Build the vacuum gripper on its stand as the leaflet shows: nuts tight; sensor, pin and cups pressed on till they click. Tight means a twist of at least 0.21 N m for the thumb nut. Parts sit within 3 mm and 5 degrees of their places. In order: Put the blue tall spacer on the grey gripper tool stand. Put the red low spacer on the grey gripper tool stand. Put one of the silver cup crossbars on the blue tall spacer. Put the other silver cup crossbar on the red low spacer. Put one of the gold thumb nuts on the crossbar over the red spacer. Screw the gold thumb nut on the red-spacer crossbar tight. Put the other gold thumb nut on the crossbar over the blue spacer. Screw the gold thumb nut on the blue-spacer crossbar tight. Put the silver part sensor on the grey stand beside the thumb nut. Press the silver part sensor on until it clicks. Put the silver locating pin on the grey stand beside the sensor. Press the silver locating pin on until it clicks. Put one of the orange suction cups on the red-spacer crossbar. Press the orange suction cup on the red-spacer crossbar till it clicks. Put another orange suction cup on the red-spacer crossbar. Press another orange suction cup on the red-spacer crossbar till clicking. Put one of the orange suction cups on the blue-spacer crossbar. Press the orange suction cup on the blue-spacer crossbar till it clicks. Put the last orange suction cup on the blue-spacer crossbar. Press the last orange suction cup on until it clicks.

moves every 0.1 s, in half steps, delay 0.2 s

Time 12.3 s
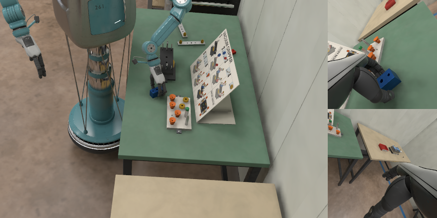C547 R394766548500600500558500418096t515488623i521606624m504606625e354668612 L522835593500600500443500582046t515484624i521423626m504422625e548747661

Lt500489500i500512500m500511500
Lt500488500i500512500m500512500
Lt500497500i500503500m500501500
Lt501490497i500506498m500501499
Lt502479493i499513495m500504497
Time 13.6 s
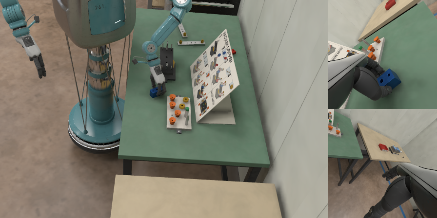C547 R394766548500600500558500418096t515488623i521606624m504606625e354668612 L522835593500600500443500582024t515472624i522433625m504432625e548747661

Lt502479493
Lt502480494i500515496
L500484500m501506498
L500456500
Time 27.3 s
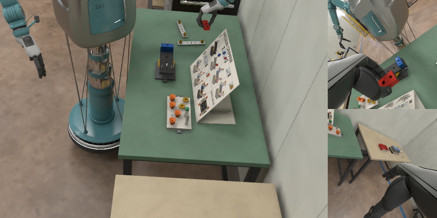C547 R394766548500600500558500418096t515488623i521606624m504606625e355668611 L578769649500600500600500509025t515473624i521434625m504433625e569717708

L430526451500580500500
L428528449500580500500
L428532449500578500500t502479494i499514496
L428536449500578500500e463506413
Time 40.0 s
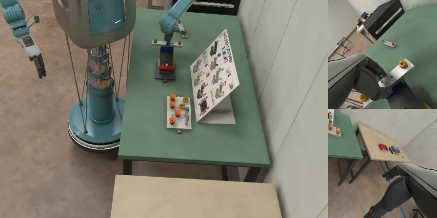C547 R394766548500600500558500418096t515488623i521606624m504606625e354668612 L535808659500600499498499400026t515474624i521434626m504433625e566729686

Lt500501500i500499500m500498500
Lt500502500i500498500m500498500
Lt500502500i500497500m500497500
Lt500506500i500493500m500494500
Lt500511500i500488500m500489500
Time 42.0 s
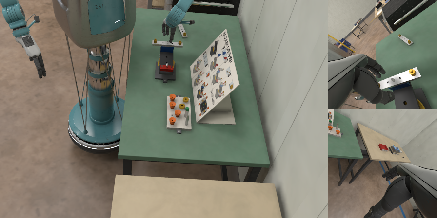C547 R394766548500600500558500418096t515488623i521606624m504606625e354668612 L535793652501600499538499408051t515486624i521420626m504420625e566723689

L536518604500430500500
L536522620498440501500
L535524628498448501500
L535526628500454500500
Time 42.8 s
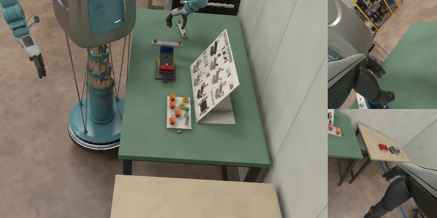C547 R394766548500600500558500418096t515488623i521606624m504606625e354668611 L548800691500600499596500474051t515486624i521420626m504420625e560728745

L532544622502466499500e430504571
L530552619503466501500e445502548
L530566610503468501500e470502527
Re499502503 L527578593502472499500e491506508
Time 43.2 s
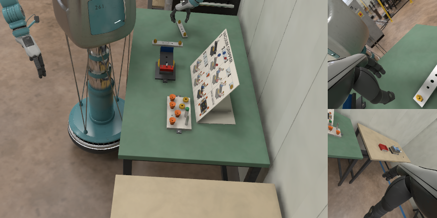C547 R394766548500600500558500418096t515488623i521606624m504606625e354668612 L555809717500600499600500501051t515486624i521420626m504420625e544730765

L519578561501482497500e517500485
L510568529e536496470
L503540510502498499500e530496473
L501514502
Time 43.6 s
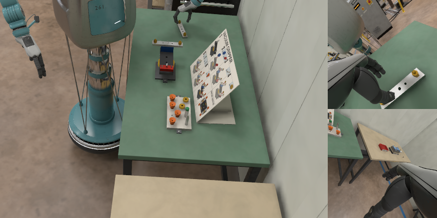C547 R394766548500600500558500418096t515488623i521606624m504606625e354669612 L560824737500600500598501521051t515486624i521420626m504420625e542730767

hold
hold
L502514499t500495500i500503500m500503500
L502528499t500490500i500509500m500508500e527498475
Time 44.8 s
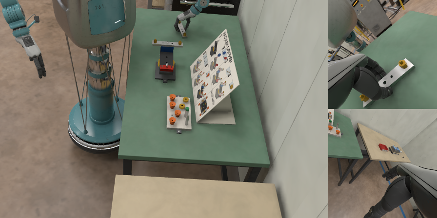C547 R394766548500600500558500418096t515488623i521606624m504606625e354668612 L561838738500600500598500522029t515475624i521432626m504431625e553730755

Lt502476492
L502496499
L499472494500504500500t502479493i499516495
Re502500499 L494440482498508501500t502481494i500514496m500507498e472474535
L488414456500518500500t501483495i500513496m500506498
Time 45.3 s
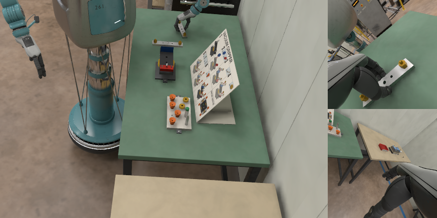C547 R394766548500600500558500418096t515488623i521606624m504606625e354668612 L561838738500600500598500521025t515472624i521433625m505432625e553730755

L484400428500530500500t501485496i500512497m500505499
L481406404500540500500t501486496i499511497
L478420395500546500500t501487496i499510497
L476432384500550500500t501488497i499509498m500504499
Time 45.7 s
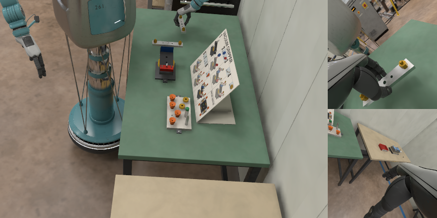C547 R394766548500600500558500418096t515488623i521606624m504606625e354668612 L559822729500600500600500508025t515473624i522433625m504432625e548725762

L473440379500552500500m500504498
L471446376499554503500
L473454375499554503500
L472458373500554500500e559512371
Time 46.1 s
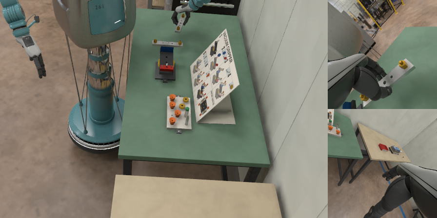C547 R394766548500600500558500418096t515488623i521606624m504606625e354668612 L555808709501600500597499478026t515473624i521433625m504432625e555727753

L471464371500556500500
L473466370500556500500
L470472369499556503500
L469478368498558501500
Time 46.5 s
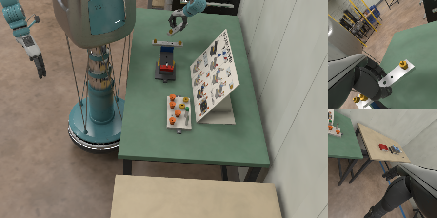C547 R394766548500600500558500418096t515488623i521606624m504606625e355668612 L548798679501600500578500437026t515473624i521434626m504432625e567730726

L468484366500558500500e478486332
L468492366500558500500e459466334
L469500368497556499500e439458341
L469518372497556499500e423470357
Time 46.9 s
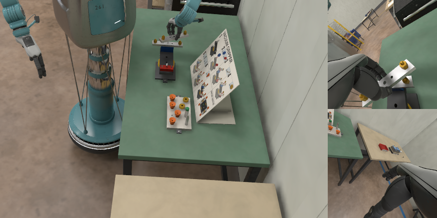C547 R394766548500600500558500418096t515488623i521606624m504606625e355668612 L542793651499600501545501411026t515473624i521434626m504432625e567730691

L475534382497552499500e416498376
L482550418499536498500e433524417
L492556458499518498500e459536454
L499538487497508499500e486520488
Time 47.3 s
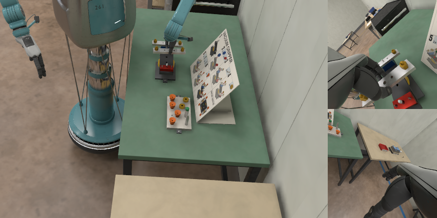C547 R394766548500600500558500418096t515488623i521606624m504606625e355668612 L535796624500600501506501400026t515474624i521434626m504432625e552725661

L502514499
hold
hold
L500504500500496500500
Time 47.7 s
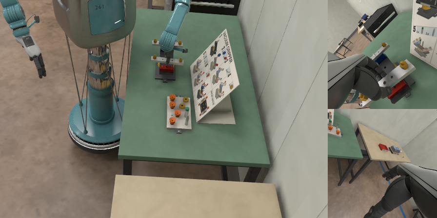C547 R394766548500600500558500418096t515488623i521606624m504606625e354668612 L534804618500600501497501400026t515474624i521434626m504433625e546729655

L501508502499494498500
L501510502498494497500
L501510502
L498516501499498498500
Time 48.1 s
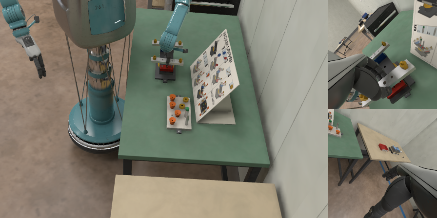C547 R394766548500600500558500418096t515488623i521606624m504606625e354668612 L534805618500600500499500400026t515474624i521434626m504433625e546730655

L500522500500498500500
L500524500
L500522500
L500518500
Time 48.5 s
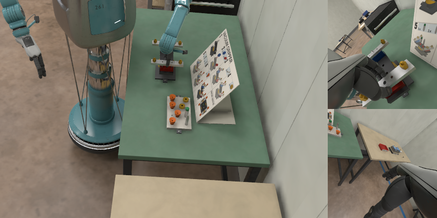C547 R394766548500600500558500418096t515488623i521606624m504606625e354668612 L534809619502600500502500400026t515474624i521434626m504433625e546732655

L500514500
L500510500
Lt503487497i500509497m500503499
hold
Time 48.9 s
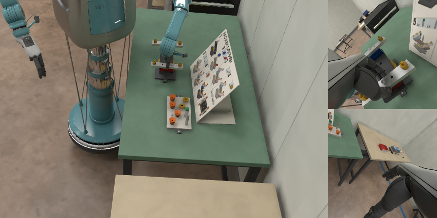C547 R394766548500600500558500418096t515488623i521606624m504606625e354668612 L534813619502600500502500400026t515473624i521434626m504432625e545735654

hold
Lt501493499i500505499m500502500
Lt499500500i499500500m500501500
L500500500t500501500i500499500m500499500
Lt500502500i500498500m500498500
Lt500502500i500498500m500497500
Lt500502500i500497500m500497500
Lt500507500i500491500m500492500
Lm500494500
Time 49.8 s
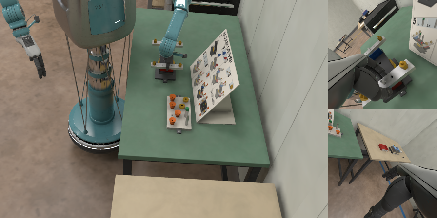C547 R394766548500600500558500418096t515488623i521606624m504606625e354668612 L534813619502600500502500400030t515476624i521431625m504430625e545735654

hold
Lt501503500
Lm500499500
hold
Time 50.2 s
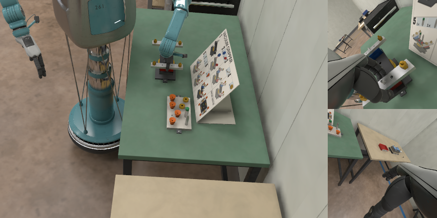C547 R394766548500600500558500418096t515488623i521606624m504606625e354668612 L534813619502600500502500400044t514482624i521423625m504424625e545735654

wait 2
L500488500
L500466500
L500440500
L502420499
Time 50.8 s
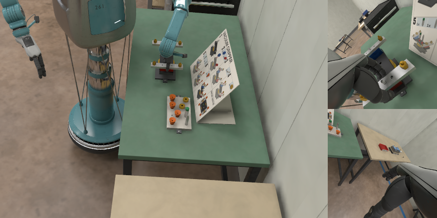C547 R394766548500600500558500418096t515488623i521606624m504606625e354668612 L534813619502600500502500400046t515484624i521422625m504423625e545734654

L500420500501500502500e510448508
L500434500502500503500e504448507
L500458500e499460503
L500482500501500502500
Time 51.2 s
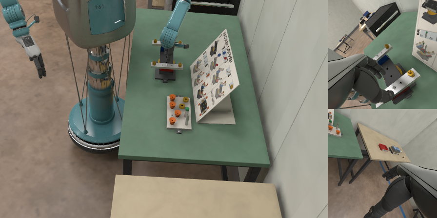C547 R394766548500600500558500418096t515488623i521606624m504606625e354668612 L534798619502600499502499400046t515484624i521422625m504423625e548725656

L500496500
hold
hold
B501498502
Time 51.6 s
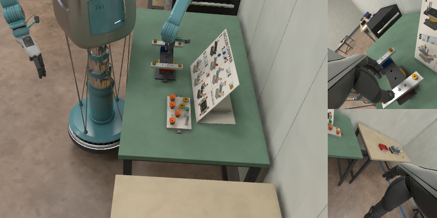C547 R394766548500600500558500418096t515488623i521606624m504606625e354668612 L534792619500600500501500400046t515484624i521422625m504423625e548720656

B504492507
B509482515
B515472523
B519464530
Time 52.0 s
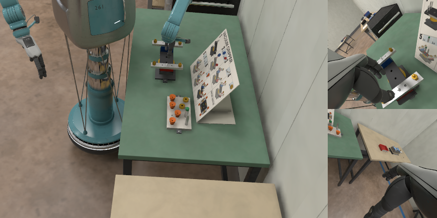C547 R395766547500600500558500419096t515488623i521606624m504606625e354668610 L534792619500600500502500400046t515484624i521422625m504423625e547720656

B523457535
B527451540
B530446545
B531443548
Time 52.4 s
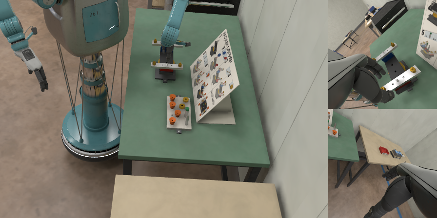C547 R400766525500600500566500425096t515488623i521606624m504606625e354668588 L532792611500600500512500401046t515484624i521422625m504423625e542720650

B532442549
B533442549
B532444548
B530446545
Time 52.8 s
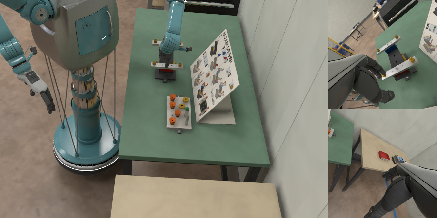C547 R412766494500600500576500436096t515488623i521606624m504606625e356668551 L529792598500600500527500404046t515484624i521422625m504423625e534720640

B527450541
B524456537
B520463532
B516471525
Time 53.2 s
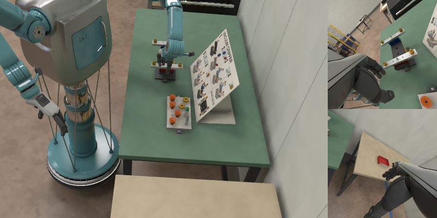C547 R426766468500600500584500446096t515488623i521606624m504606625e364668516 L529792587500600500539500408046t515484624i521422625m504423625e528720629

B511479517
B506488509
hold
hold
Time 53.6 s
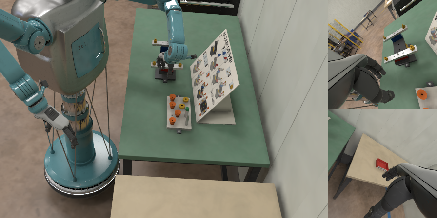C547 R435766456500600500588500452096t515488623i521606624m504606625e371668497 L530792582500600500546500411046t515484624i521422625m504423625e525720622

hold
hold
hold
hold
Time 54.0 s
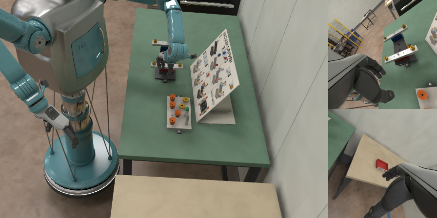C547 R435766457500600500588500452096t515488623i521606624m504606625e371668496 L530792582500600500546500411046t515484624i521422625m504423625e525720622

hold
L516512500500524500500
L533526497500548500500
L542536496500562500500
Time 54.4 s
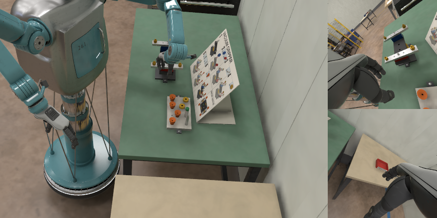C547 R435766456500600500588500452096t515488623i521606624m504606625e371668496 L530792582500600500544500410046t515484624i521422625m504423625e525720622

L545538497500566500500
L547540498500570500500
L547542498499570498500
L546546496499570498500
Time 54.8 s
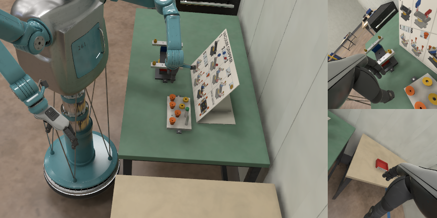C547 R435766456500600500588500452096t515488623i521606624m504606625e371668496 L539800581499600500501500400046t515484624i521422625m504423625e524723618

L546546496499570498500
L546550496499572498500
L547554498499572498500
L547562498500570500500e508534530
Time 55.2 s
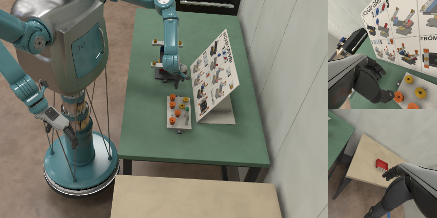C547 R435766456500600500588500452096t515488623i521606624m504606625e371668496 L549809581500600500451500413046t515484624i521422625m504423625e524725619

L543566498500564500500e508552537
L530564499497544499500e504550526
L516556500497524499500
L506534499
